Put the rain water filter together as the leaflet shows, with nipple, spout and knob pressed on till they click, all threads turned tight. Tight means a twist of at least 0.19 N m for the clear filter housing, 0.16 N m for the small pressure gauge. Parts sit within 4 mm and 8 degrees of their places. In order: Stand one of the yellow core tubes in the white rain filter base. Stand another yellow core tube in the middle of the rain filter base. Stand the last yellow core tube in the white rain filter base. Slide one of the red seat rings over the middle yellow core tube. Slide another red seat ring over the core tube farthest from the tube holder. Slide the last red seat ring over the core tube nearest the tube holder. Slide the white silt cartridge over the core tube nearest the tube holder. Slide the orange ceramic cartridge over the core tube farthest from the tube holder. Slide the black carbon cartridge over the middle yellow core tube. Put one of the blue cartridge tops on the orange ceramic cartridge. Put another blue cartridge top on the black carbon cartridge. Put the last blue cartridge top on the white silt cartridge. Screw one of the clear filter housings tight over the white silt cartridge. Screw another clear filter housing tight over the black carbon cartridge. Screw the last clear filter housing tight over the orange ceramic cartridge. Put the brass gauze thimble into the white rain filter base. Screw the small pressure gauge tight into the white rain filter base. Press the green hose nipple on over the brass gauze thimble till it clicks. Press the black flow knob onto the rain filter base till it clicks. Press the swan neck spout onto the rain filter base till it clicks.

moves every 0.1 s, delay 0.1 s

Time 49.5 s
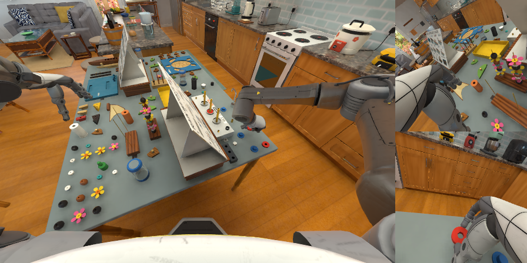C550 R571635374499595530600500503020t515524622i518574623m507547576r489544568e613550321 L390577347500600500500500400104t509510633i525388635m507387635r489387631e351577260 E500550

R471474525501482500500
R472476524500481500500
R474477523500481500500
R474478523501481501500
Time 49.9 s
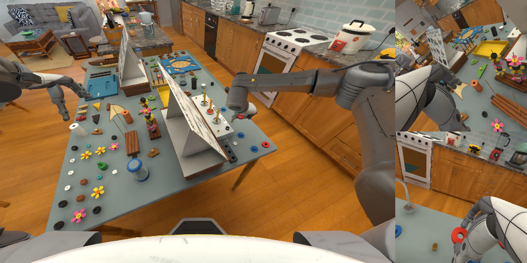C550 R558625385492595529595499530020t515524622i517574623m507547574r489545565e607544325 L390577347500600500500500400104t509510633i525388635m507387635r489387631e351577260 E500550

R474478523501481501500t500504499
R474479523501481501500t500504499i501496499m500500499r500500499
R473480523501481501500t500505500i501495499m500501498
R473481524500482500500t500505499m500501498r500501498
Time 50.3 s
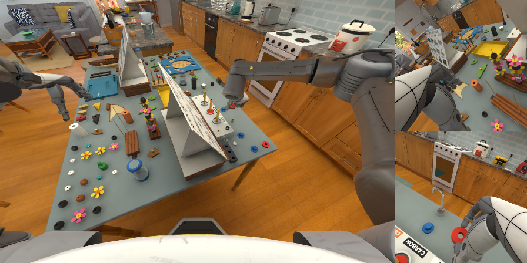C550 R545616396483595526583500556020t515525622i518574624m507547573r489545565e603538326 L391577347500600500500500400104t509510633i525388635m507387635r489387631e351577260 E500550

R472481525500482500500t500505499m500501498r500501498
R471483525501481501500t500505499m500500498
R470485527501481501500t500505499
R467486529500482501500
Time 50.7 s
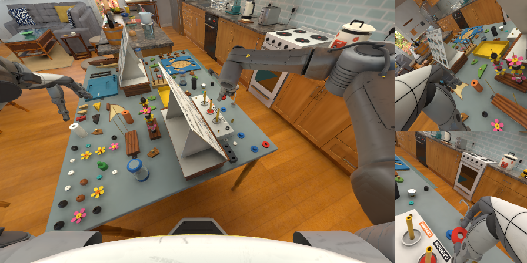C550 R532608406477595520565500576020t515525622i518574624m507548570r489545563e598536329 L391577347500600500500500400104t509510633i525388635m507387635r489387631e351577260 E500550

R465489530500482501500
R463493532501482501500
R464497532501483501500
R474507523501488501500
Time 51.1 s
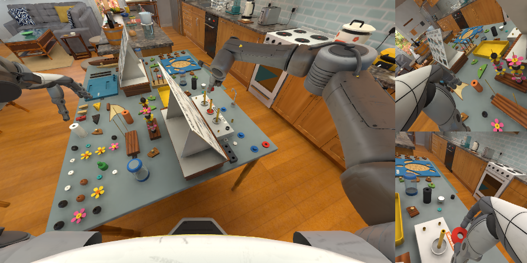C550 R516604420473596512542500591020t515525622i518574624m507548570r489545563e587538333 L391577346500600500500500400104t509510633i525388635m507387635r489387631e351577260 E500550

R487515512501494501500
R496513504
hold
Rt500504500i500496499
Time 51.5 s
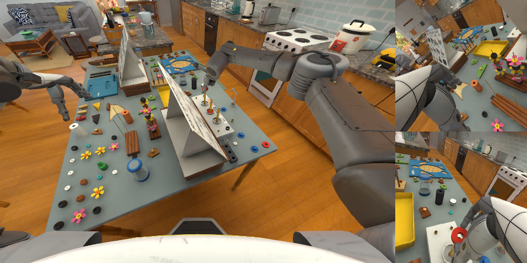C550 R510609425472595510534500594020t515525622i518574624m507548570r489545563e578543335 L391577346500600500500500400104t509510633i525388635m507387635r489387631e351577260 E500550

R502499498501500501500t500503500i500497499m500500502r500500501
Rt500503500
Rt500503499m500500502r500499502
R501500499t500504499m500500502
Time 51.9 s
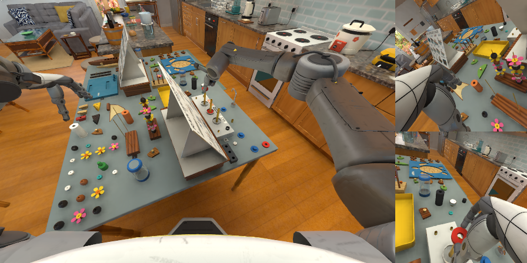C550 R510609425471595511534500594020t515524622i517574624m507548572r489545564e579544335 L391577346500600500500500400104t509510633i525388635m507387635r489387631e352577260 E500550

R501503499
R501506499
R501507500
R501505499
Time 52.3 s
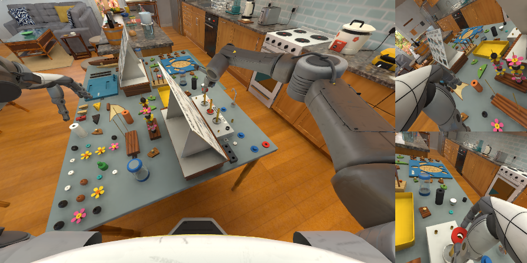C550 R510611425471595511534500594020t515525622i517574624m507548573r489545565e579545335 L391577346500600500500500400104t509510633i525388635m507387635r489387631e352577260 E500550

R501504499
R501504499
R501507499
R501510498
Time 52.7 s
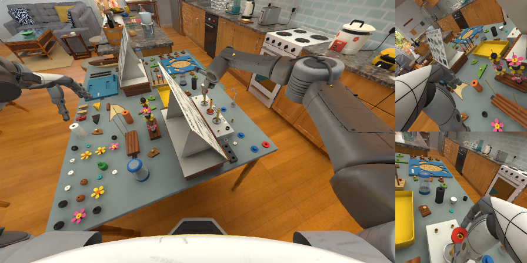C550 R510613426471595511534500594020t515525622i517574624m507548573r489545565e578546335 L391577346500600500500500400104t509510633i525388635m507387635r489387631e352577260 E500550

R501518498t500503499
R501526499
R501529499
R501528499t499503500
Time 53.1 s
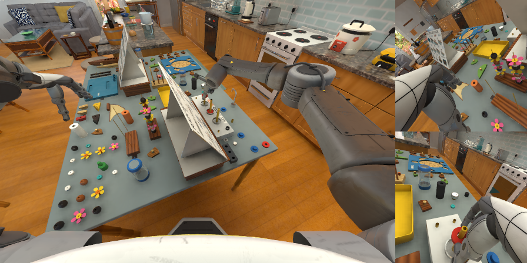C550 R510622426471595511534500594020t515525622i517574624m507548573r489545565e577550336 L391577346500600500500500400104t509510633i525388635m507387635r489387631e351577260 E500550

R501523498t499504500
R501517498t499504499
R501510498t499504499
R501505499t499503499
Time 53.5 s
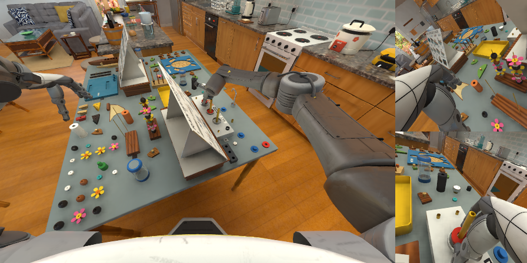C550 R510632425471595511534500594020t515525622i517574624m507548573r489545565e575556335 L391577346500600500500500400104t509510633i525388635m507387635r489387631e352577260 E500550

Rt499503499
Rt499503499
Rt499504499
R501499498t499504499
Rt499503499i500498499
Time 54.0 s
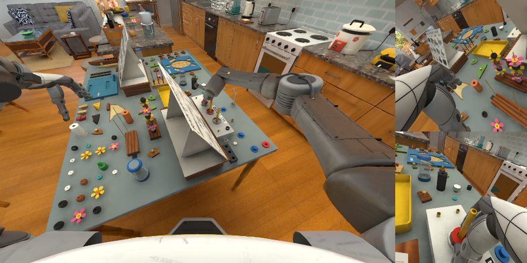C550 R510633425471595511534500594020t515525622i517574624m507548573r489545565e574557335 L391577346500600500500500400104t509510633i525388635m507387635r489387631e352577260 E500550

Rt500501500i500499500
R501498499t500499500i500501500
hold
R501496499t500499500i500501500
R501487498t500498500i500501500
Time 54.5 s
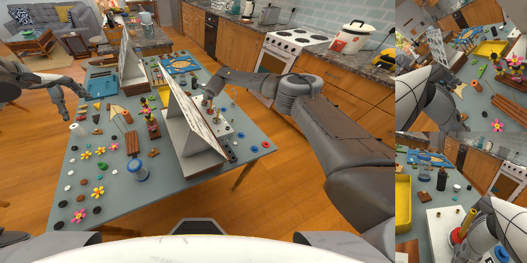C550 R510633426471595511534500594022t515523622i517576624m507548573r489545565e575557335 L391577346500600500500500400104t509510633i525388635m507387635r489387631e352577260 E500550

R501474498t500497500i500503500
R501459499t499495501i499506500m500500503r500499502
R503451497500501500500t499497500m500499505r500499504
R512456486500506500500m500499505r500499505
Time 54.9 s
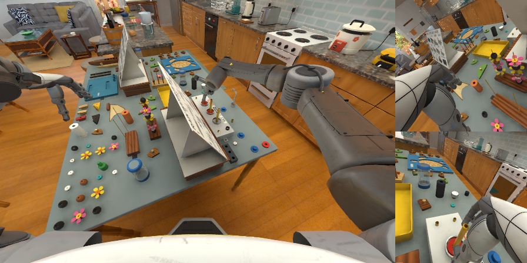C550 R510620425471595511534499594028t515520622i517580624m507548575r489544566e577551335 L391577346500600500500500400104t509510633i525388635m507387635r489387631e351577260 E500550

R524468474499512500500r500500504
R533480465499518500500m500500502
R537487460499522500500
R539492458499525500500r500500501
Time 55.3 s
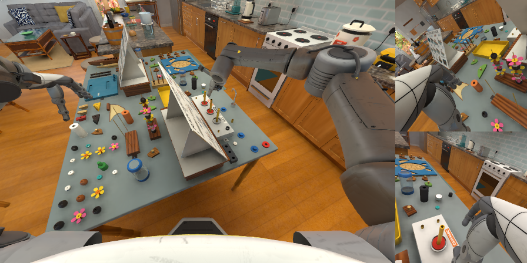C550 R521608414473595517553500585029t515519622i516582624m507547580r489544571e587539333 L391577346500600500500500400104t509510633i525388635m507387635r489387631e351577260 E500550

R539497458499526500500
R539500458499527499500
R539503458499529499500
R538506458499530499500
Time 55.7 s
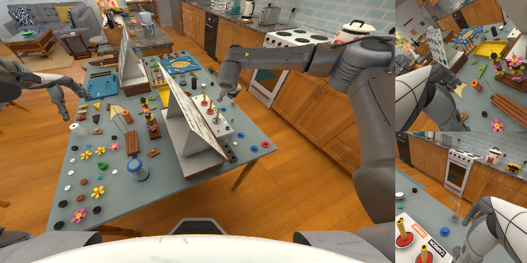C550 R538606398481595526581500559029t515519622i516582624m507547580r489543571e598533328 L391577347500600500500500400104t509510633i525388635m507387635r489387631e351577260 E500550

R538509458499530500500
R538512459498530500500
R538515460498530499500
R537517460499529499500e511508495
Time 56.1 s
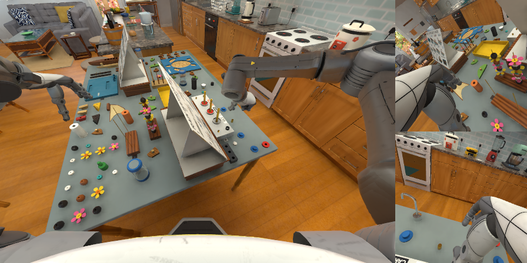C550 R554610380493595531598501519029t515519622i516582624m507547580r489543571e604534325 L391577347500600500500500400104t509510633i525388635m507387635r489387631e351577260 E500550

R536519460499528500500e506496496
R536521461499528500500e508497495
R536521462499526500500e509500494
R536523462498524500500e513504492
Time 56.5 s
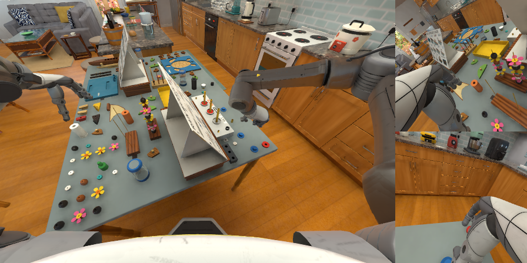C550 R570618364506595532598501478029t515519622i516582624m507547580r489543571e609534323 L391577347500600500500500400104t509510633i525388635m507387635r489387631e351578260 E500550

R536524464498522500500e516510490
R530525473499517500500
R523524483499510500500
R513514492499505500500
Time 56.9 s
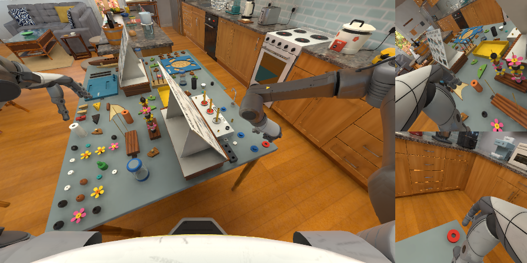C550 R583628352514595528588501452029t515519622i516582624m507547580r489543571e615537319 L390576347500600500500500400104t509510633i525388635m507387635r489387631e351577260 E500550

hold
hold
hold
R506508500
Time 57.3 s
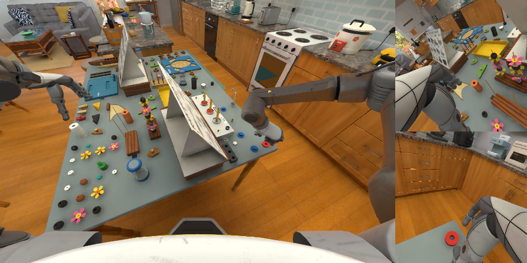C550 R585630351515595527587500450029t515519622i516582624m507547580r489543571e617539317 L390576347500600500500500400104t509510633i525388635m507387635r489387631e351577260 E500550

R512517501
R514521501
R512522501
R507522500501499499500
